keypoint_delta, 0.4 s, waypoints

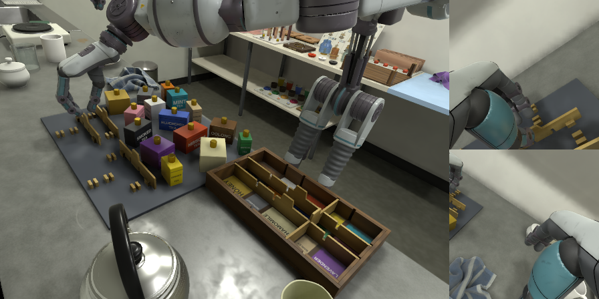R -342 177 1085, 0 100 0, -76 0 -64, 119, tips 21 -14 152, 30 130 154, 6 130 155. L -329 359 667, -7 100 -7, 76 10 64, 14, tips 21 -41 153, 34 -75 155, 9 -75 154. Base. Camera 1339, 6 56 82, 99 -10 0

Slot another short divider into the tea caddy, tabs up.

R500500500t500500500 L500519500496500497502501503t500501500m500500500 B500500500
